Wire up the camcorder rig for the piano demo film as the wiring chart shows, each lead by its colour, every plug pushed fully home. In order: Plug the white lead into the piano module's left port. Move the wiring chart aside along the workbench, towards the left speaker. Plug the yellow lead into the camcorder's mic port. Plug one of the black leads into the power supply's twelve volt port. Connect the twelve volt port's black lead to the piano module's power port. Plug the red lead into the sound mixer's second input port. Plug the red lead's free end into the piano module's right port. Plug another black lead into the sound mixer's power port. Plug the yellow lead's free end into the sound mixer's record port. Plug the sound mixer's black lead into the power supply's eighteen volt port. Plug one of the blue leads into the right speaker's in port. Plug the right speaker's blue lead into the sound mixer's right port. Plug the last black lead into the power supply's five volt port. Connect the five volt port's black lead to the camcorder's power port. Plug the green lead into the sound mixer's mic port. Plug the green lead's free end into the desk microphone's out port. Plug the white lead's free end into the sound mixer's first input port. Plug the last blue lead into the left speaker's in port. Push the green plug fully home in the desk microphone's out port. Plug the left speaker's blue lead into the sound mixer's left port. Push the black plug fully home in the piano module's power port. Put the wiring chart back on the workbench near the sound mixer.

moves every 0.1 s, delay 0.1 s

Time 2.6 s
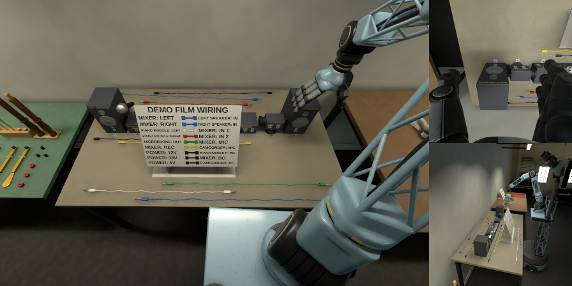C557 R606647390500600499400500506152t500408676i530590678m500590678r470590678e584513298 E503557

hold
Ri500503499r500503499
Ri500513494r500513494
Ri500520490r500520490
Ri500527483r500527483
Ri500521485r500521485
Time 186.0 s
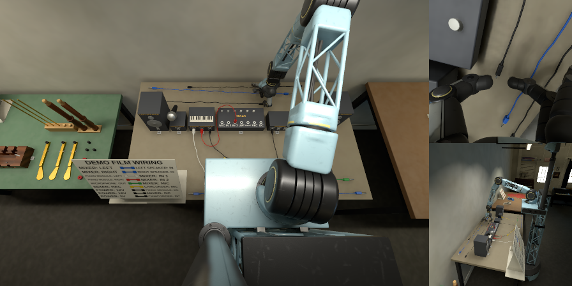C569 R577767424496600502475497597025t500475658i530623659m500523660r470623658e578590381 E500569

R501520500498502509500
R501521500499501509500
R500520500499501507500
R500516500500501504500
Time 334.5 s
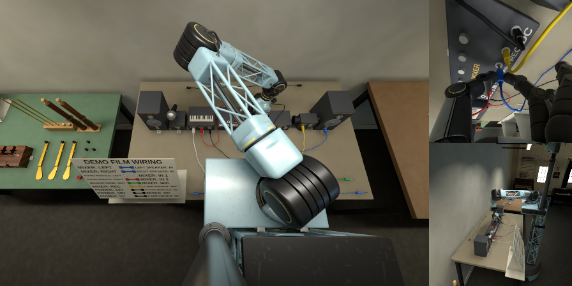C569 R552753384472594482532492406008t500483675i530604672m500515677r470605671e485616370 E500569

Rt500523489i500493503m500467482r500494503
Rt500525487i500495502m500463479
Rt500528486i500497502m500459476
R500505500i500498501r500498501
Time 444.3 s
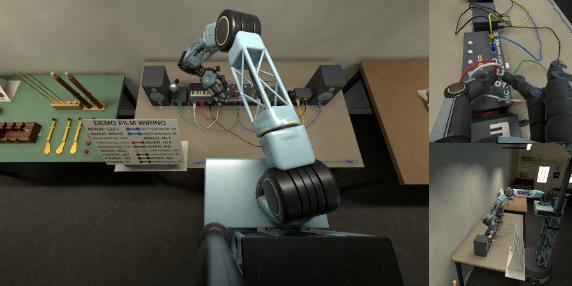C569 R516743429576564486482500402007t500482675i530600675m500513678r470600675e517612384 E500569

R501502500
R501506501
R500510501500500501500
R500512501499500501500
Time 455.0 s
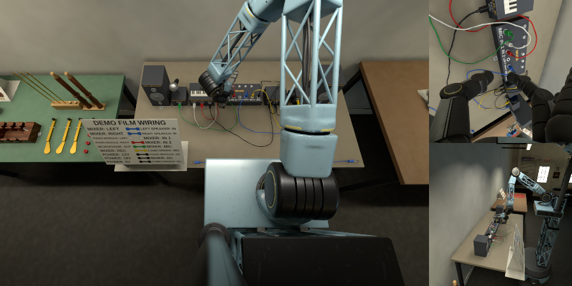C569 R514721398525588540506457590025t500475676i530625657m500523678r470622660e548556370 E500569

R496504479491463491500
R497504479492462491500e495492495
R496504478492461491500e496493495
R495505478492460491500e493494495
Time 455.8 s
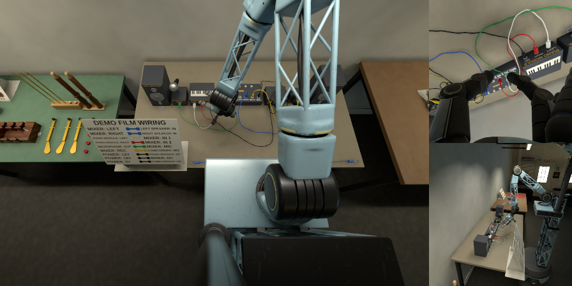C569 R509726379501594535407488535025t500475676i530625657m500523678r470622660e540551366 E500569

R492508475495457493500e490499498
R491508475497456494500
R491509474497456495500
R489510472498456496500e493506504
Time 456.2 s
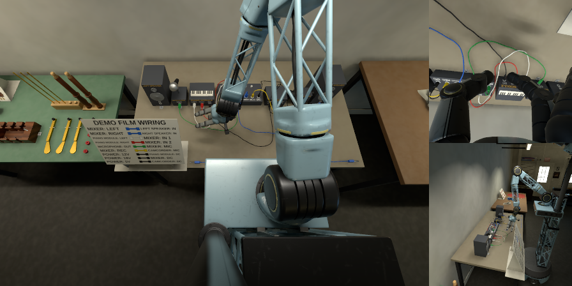C569 R505730367489596527405497470025t500475676i530625657m500523678r470622660e535551365 E500569

R487511470499456498500e495510507
R485512468499456499500e495514508
R484513468500456500500
R482514468502457502500
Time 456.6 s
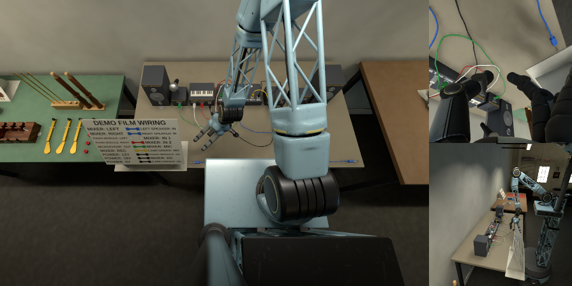C569 R499735353477596515444499417025t500475676i530625657m500523678r470622660e531557369 E500569

R480515468502459503500
R477517465502466504500e482526511
R473519463501474504500e474530510
R471523462500484503500e463535507
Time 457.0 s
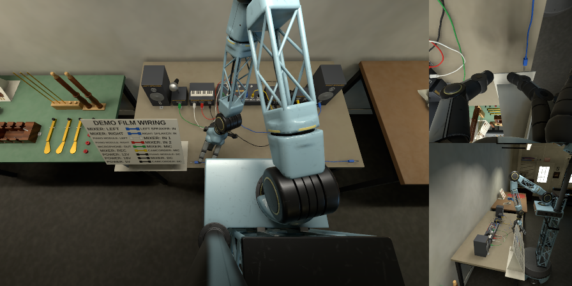C569 R489742338467594503493501400025t500475676i530625657m500523678r470622660e522568372 E500569

R470526464499492501500e457537504
R473527469
R479525476
R487519485500500501500
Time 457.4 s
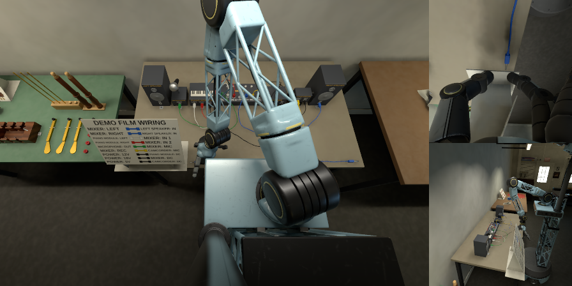C569 R477754325467594500501500400025t500475676i530625657m500523678r470622660e504583373 E500569

R493512492
R498506497
hold
hold
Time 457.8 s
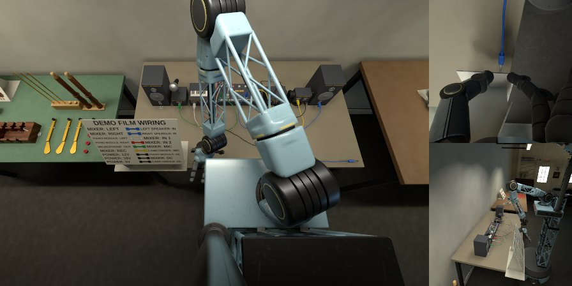C569 R475757323466594500501500400025t500475676i530625657m500523678r470622660e501588373 E500569

hold
hold
R501504499t500502500m500499500r500503497
R501508499t500503499m500496499r500502498
R501514499500501500500t500501500m500499500r500503497
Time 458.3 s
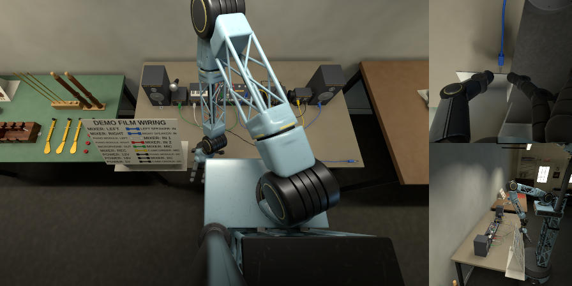C569 R476759322466594499501500400023t500476676i530625657m500522678r470621660e500590374 E500569

R501519499r500505496e498522505
R501522498500501500500e498527505
R501521498r500503497e497525504
R500518499e497520503
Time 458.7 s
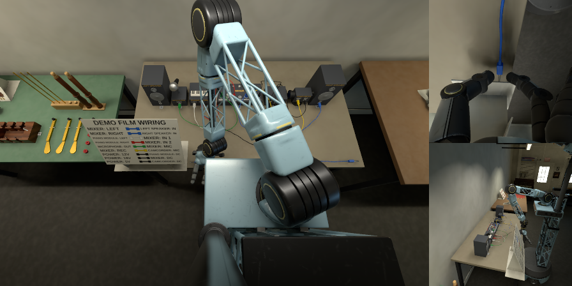C569 R476768322466594500499500400022t500476676i530625657m500521678r470625657e499600376 E500569

R500513499e499515502
R500508500e499509501
R501505500e499506500
Re501505501
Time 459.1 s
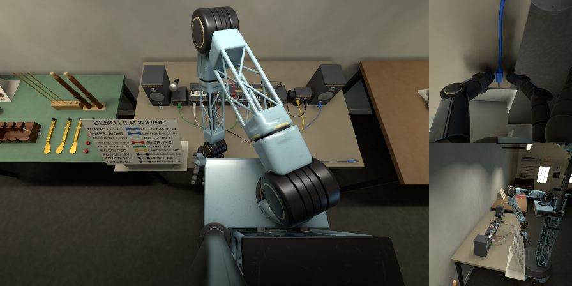C569 R475771322465594501499500400022t500476675i530625657m500522678r470625657e498604376 E500569

hold
Rt500500501
hold
Rt500501501m500499501
R500505500t500502500m500496499r500499501
R500505501t500509497i500497503m500485495r500495505
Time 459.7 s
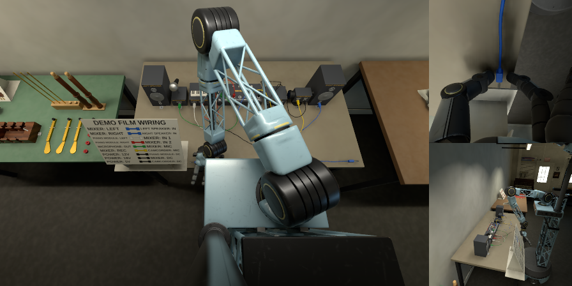C569 R476771322465594501499501400022t500476676i530625657m500522678r470625657e499604376 E500569

Rt500520492i500494505m500470486r500493506
Rt500528487i500492507m500461478r500493506
Rt500527487i500492506r500492506
Rt500528487i500492506r500492506
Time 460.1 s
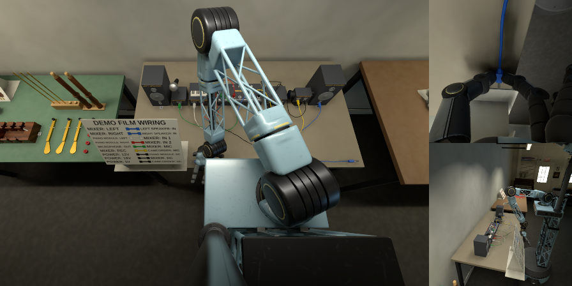C569 R476771323465594501499501400007t500481674i530618663m500511674r470618663e498604376 E500569

R501502498t500527487i500492506r500492506
R501499498i500492505r500492505
R501493499i500493504r500493504
R502486503t500524489m500468482r500495503
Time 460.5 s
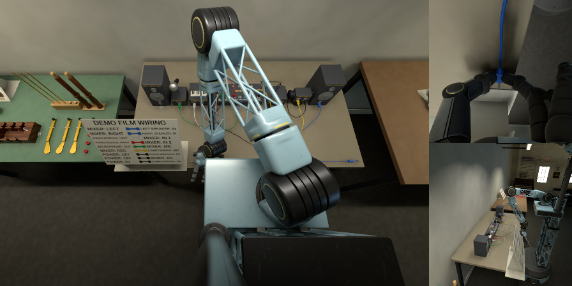C569 R476771322466594501499500400006t500481674i530607670m500511674r470607670e499603376 E500569

R504481508500502501500t500519492i500492504m500475488r500492504
R507479512500504502500t500514495i500492505m500483493r500491505e524479506
R510480516500506503500t500511496i500491504m500487495e538483511
R512483521500509505500t500511496i500495502e548489514
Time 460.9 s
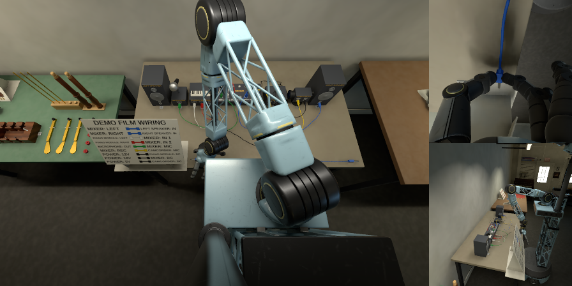C569 R478763326464593502495500400007t500481674i530599675m500512675r470598675e509594378 E500569

R514487523500513508500t500513495i500499500m500484493r500499500e553499515
R514489524500516509500t500516494i500499500m500480490r500501499e557503515
R514490525500517508500t500519492m500476487r500501499e556504512
R513490526501517507500t500521490m500472484r500499500e549503508
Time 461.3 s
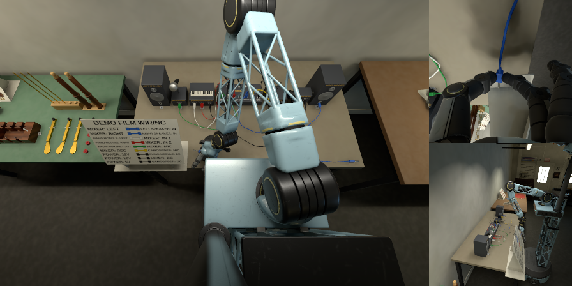C569 R483757336456589510475499403007t500481675i530595676m500512675r470596676e531594384 E500569

R513490527502518505500t500524488m500468481e537501504
R512490527502518503500t500526486m500464478e526497501
R509489527503518501500t500526487r500499500e514493499
R508490527503519499500t500527487m500463478e502490498
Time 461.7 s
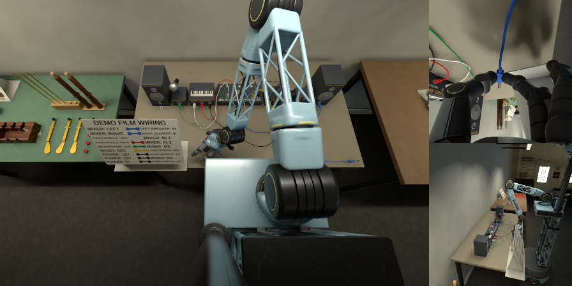C569 R488752348455586524450498413006t500482674i530594676m500512675r470595676e543592385 E500569

R506490526504519497500e491489497
R503489525504518496500e483486495
R501488524503518495500e478483493
R499488524503518495500e475482492
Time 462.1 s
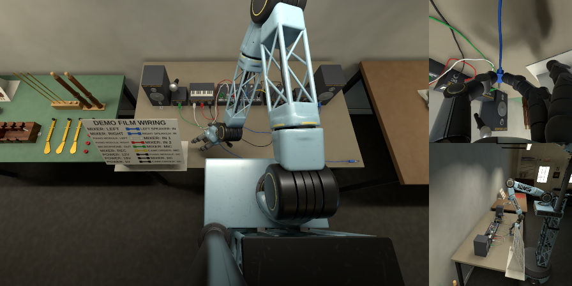C569 R491748360468586539429505430006t500482674i530594676m500512675r470594676e538586382 E500569

R496487523502519495500e474482490
R494486523501519496500e474479488
R490485523500519497500e477476488
R486484523498519498500
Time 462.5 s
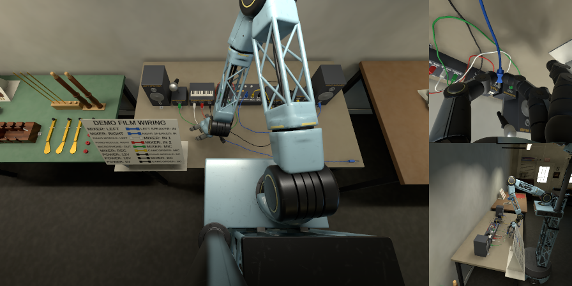C569 R490743369483587547414510450006t500482674i530594676m500512675r470594676e531579379 E500569

R482484522496518500500
R479484520495518502500
R476485519494517503500e489478487
R473486519493516503500e490481488
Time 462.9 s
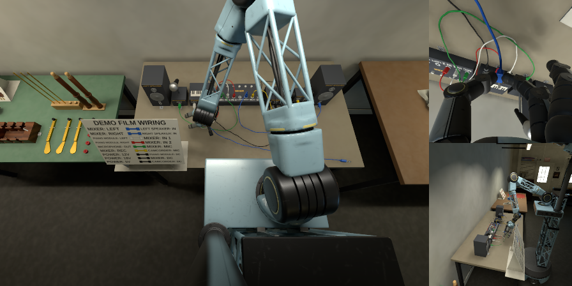C569 R482736380497589545403507478006t500482674i530594676m500512675r470594676e524567372 E500569

R468489518492514503500e487486489
R464491516493511503500
R459495515495508503500
R456500514496506503500t500525488m500466481
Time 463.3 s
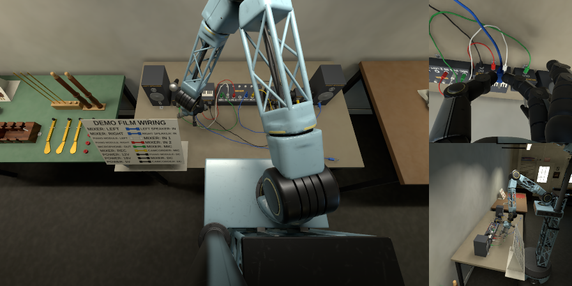C569 R470732386500593536400502495006t500482674i530594676m500512675r470594676e519563369 E500569

R453507513t500520491i500497501m500473486r500497502e475517500
R451512512499501500500t500515494i500494502m500480491r500494503e473523502
R450517510500501500500t500513495i500497502m500483493r500496502e471530503
R450521509i500501500r500500499
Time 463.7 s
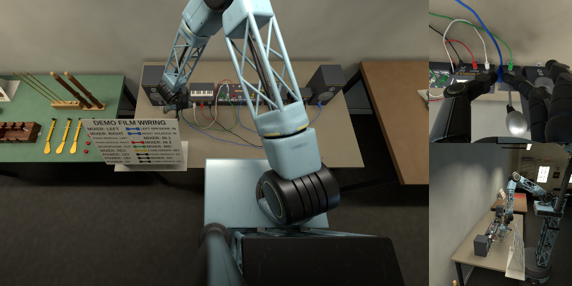C569 R447735393501595532400501501007t500482675i530590678m500512676r470591678e504572368 E500569

R453525508t500516493i500503499m500478490r500503498
R455528508t500519492m500474487r500504498
R457531508t500520491i500502499m500474486
R461533508t500521490m500472484
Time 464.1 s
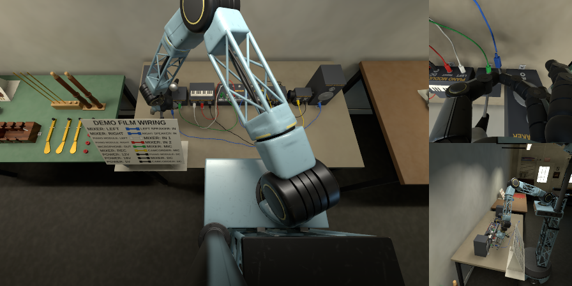C569 R427746396501595532400501502000t500488673i530593677m500505673r470593677e491589369 E500569

R467533508t500494503i500531480m500508505r500531481
R479524505501499501500t500497503i500531480m500505505r500531480
Rt500499503m500503504
Rt500502501m500498501
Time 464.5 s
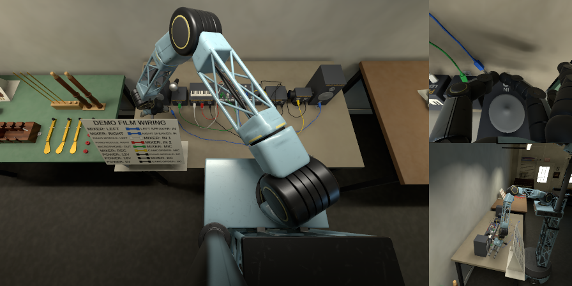C569 R415758399501595532400501501001t500485675i530620661m500510677r470620661e485601368 E500569

R502499501t500504500m500497500r500503498
Rt500505500
R500500500t500503499m500495498
R504500499500497500500t500500499m500498498
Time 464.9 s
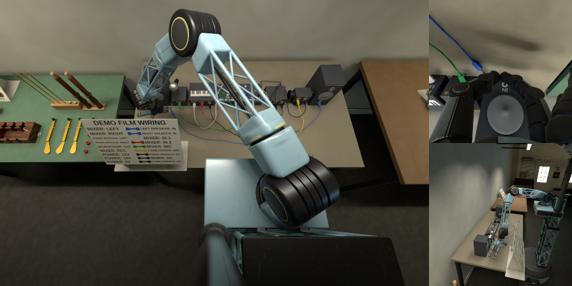C569 R415758399500594533400500501000t500488676i530624657m500508678r470626656e485601368 E500569

R509502499501492500500t500494499m500506499
R516504500501487500500t500490500m500512500
R519505501501484501500t500490501m500512501
R522505501502482501500
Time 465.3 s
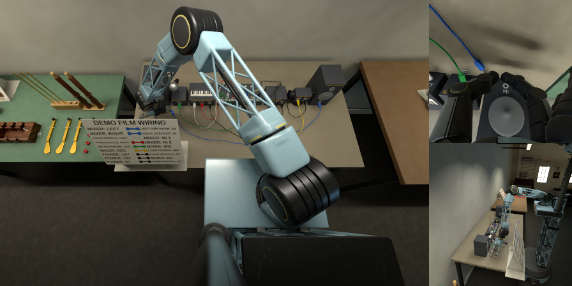C569 R420759399496594534401500487011t500482676i530624657m500516678r470625657e489598370 E500569

R523506500502482500500t500497500
R521506499501482500500
R521507500501483501500
R517508504501486501500e512500506
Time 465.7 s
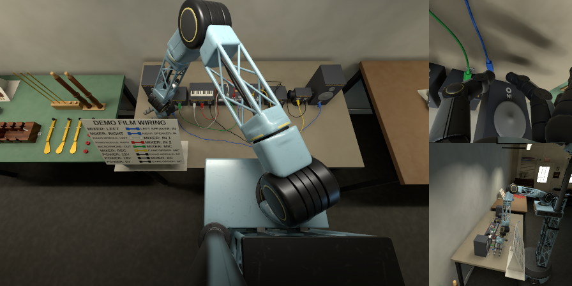C569 R427761399487593534407500463020t500477676i530624657m500521678r470625657e493596372 E500569

R511510507501490500500e499502500
R504512509e488504495
R500514511500499500500e483507493
R499514509e487509495
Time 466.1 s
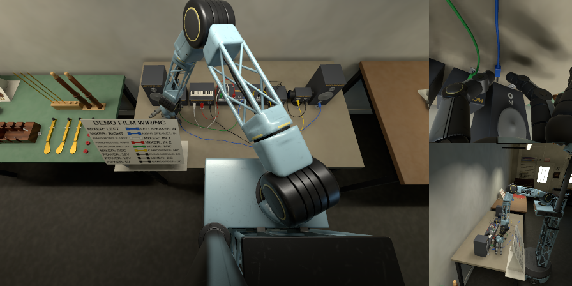C569 R432766402481593532414500450020t500477676i530624657m500521678r470625657e494597373 E500569

R500512506e494511499
R500510502e498510501
R500507501
hold
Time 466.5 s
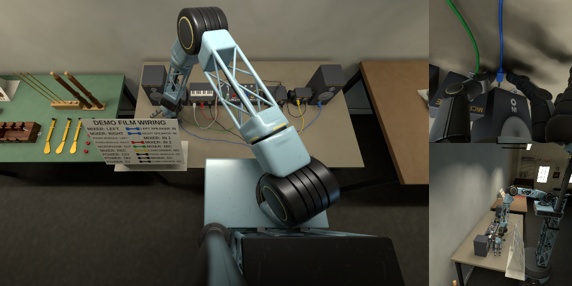C569 R432771404481593532414500450019t500478675i530624657m500521678r470625657e489601371 E500569

Rt500498501
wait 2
Rt500502500m500497500
Rt500504500m500495500
hold
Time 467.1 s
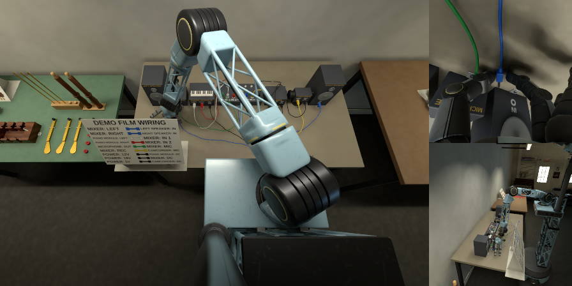C569 R432771405482593533414501450017t500479675i530624657m500519678r470625657e489601371 E500569

R500505500m500495500
Rt500504500m500495500
Rm500495500
Rt500503499m500494498
Rt500515494i500496504m500477489r500497503
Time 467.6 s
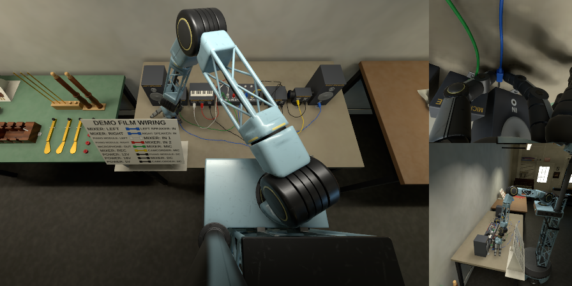C569 R432771405482593533414501450011t500480676i530624657m500514678r470625657e489601371 E500569

Rt500526488i500493505m500462478r500493506
Rt500530485i500493506m500458473r500491508
R499504499i500492506r500492506
R499502499i500492506r500492506
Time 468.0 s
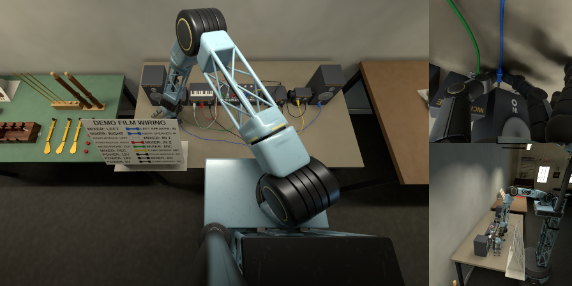C569 R432771405482593533414501450006t500482675i530617663m500512677r470616665e489601371 E500569

R498499498i500492505r500494505
R497496497499501501500i500492505
R496492497500503501500t500527487i500492505m500461476r500499500
R494489495500506500500t500522490i500492505m500468482r500496502
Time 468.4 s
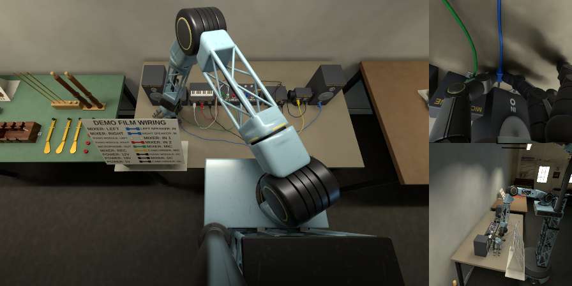C569 R431770404482593532413500451006t500482675i530608669m500512677r470608670e489600371 E500569

R490489493499509500500t500517493i500492505m500475487r500492505
R485490493499513500500t500514495i500491504m500478490r500492505
R482492495500515500500t500518493i500493504m500474487r500495503e478497485
R479495496500515500500t500521491i500495502m500470484r500499500e480503487
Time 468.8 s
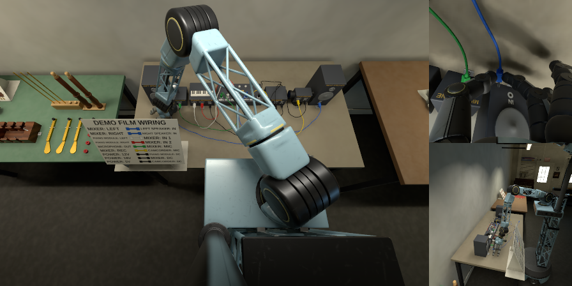C569 R425765401488593535405499468007t500481675i530596676m500512677r470600675e481596365 E500569

R478498498500515499500t500524489m500466480r500501499
R477500500500515499500t500526487i500499500m500462477r500500499
R477500500501514500500t500529485m500458473r500498501
R481501501501512500500r500497501
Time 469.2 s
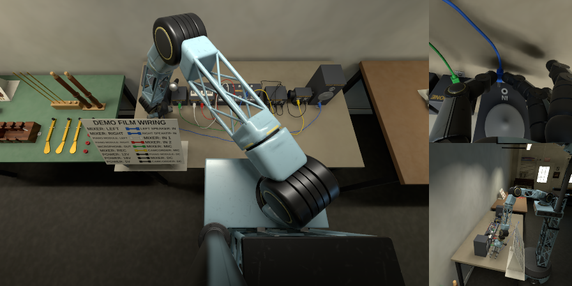C569 R416765401496593537401500489006t500482675i530594677m500512677r470599674e474600361 E500569

R484501500500509500500r500496502
R489501501500506500500r500497501
R494500501501504500500t500527486m500460475r500497501
Rt500522490i500497501m500467482r500496502
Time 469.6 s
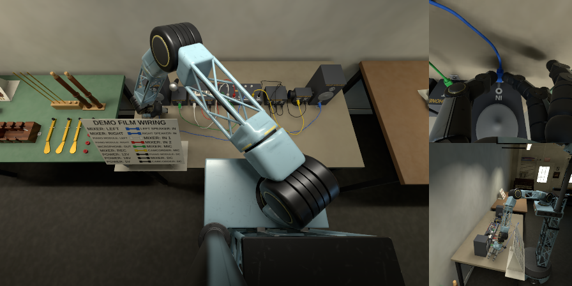C569 R411765402500593537400501499006t500482675i530594677m500512677r470596676e472604360 E500569

Rt500517493i500494502m500475487r500494502
R501500500500500501500t500513495i500497501m500480491r500496502
Ri500501500r500499500
R500500500i500503499r500502499
